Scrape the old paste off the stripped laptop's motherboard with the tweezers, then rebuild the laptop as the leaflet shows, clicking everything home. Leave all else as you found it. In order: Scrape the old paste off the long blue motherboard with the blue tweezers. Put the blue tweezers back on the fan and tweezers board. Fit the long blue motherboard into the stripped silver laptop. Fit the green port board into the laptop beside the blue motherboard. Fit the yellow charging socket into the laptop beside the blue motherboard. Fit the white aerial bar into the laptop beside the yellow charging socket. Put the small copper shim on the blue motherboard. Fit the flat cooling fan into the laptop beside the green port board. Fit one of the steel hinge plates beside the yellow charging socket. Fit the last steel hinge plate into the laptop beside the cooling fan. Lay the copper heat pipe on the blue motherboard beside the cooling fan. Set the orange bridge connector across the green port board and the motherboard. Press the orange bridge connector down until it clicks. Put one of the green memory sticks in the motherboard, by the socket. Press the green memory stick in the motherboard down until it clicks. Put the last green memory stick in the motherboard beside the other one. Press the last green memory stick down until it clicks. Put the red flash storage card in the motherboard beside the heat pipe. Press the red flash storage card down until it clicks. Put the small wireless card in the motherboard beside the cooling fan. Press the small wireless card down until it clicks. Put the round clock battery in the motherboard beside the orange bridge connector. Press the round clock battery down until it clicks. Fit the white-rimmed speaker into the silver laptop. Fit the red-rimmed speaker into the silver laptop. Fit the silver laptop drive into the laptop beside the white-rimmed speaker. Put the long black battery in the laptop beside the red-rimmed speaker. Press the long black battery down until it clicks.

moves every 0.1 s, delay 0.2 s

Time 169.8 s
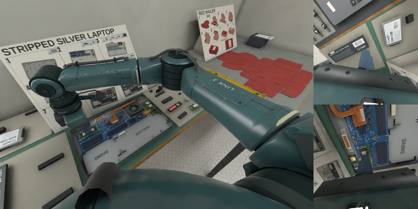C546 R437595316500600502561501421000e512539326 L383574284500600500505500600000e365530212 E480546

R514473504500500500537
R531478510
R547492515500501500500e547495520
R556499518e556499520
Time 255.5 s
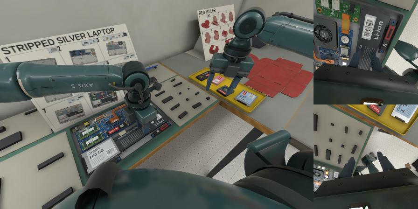C546 R558573346500600500596500473067e616529300 L486594319500600501561501421030e416529294 E480546

L494477498501482500500
L490480497501472500500e491483494
L488489496500465500530e489486493
L486494496499460500500
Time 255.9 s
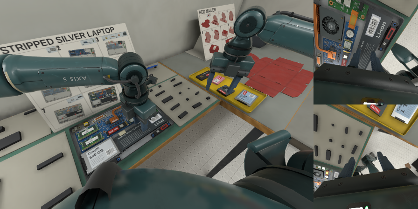C546 R558573346500600500596500473067e616529300 L484587318499600501575501434030e415526292 E480546

L485496495499459501500
L485497495500458501500
L486498495500458500500
L486497495500458500500
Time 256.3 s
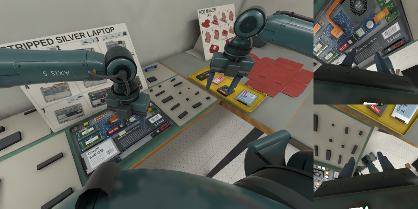C546 R557573346500600500596500473067e616529300 L478585316499600500599501486059e410521289 E480546

L486497495500458500500e489490491
L486497495500458500500
L485497495499458500500
L486497495499458500500
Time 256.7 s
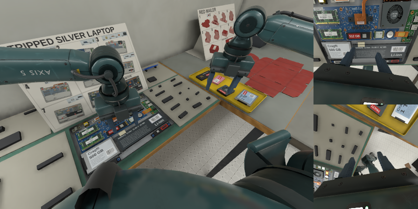C546 R557573346500600500596500473067e616529300 L472583314499600500588501547060e405518286 E480546

L486497496500458501500
L486497496500457501500
L486497495500458500500e490490489
L486497495500458500500e490489488
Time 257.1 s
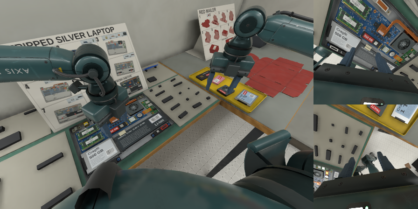C546 R557573346500600500596500473067e616529300 L466582312499600499544501590060e400515282 E480546

L486497495500458500500e490491488
L486497495500458500500e491492488
L485497495499458500500
L486497495499458500500
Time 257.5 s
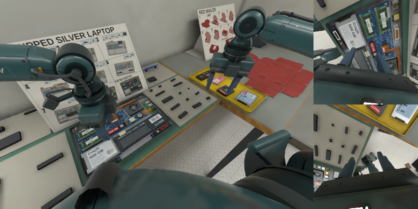C546 R557573346500600500596500473067e616529300 L460581310501600499483501599060e395511276 E480546

L486497496500458501500
L486497495500458501500
L486497495500458500500e493490486
L485497495500458500500
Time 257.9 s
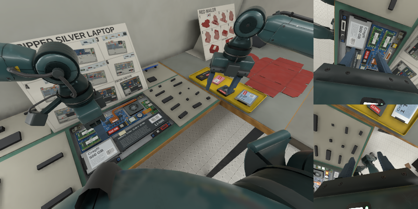C546 R558573346500600500596500473067e616529300 L454579308501600499429501570060e391508271 E480546

L486497496500458500500
L486497496499458501500
L485497495499458501500
L486497495500458500500e495491485
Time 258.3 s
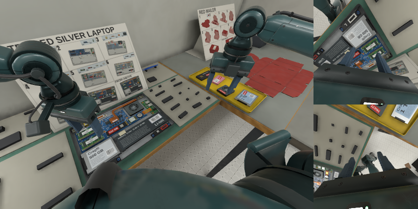C546 R558573346500600500596500473067e616529300 L447578305501600500400501507060e387504264 E480546

L486497495500458500500e495490485
L486496496500458501500e496491486
L485497495500458501500e496493486
L486497495500458500500e496493486
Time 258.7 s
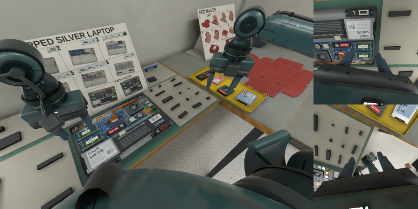C546 R557573346500600500596500473067e616529300 L441577303501600501411502455060e385501259 E480546

L486497495500458500500
L485497496500458501500
L485497495500458501500
L486497495500458500500
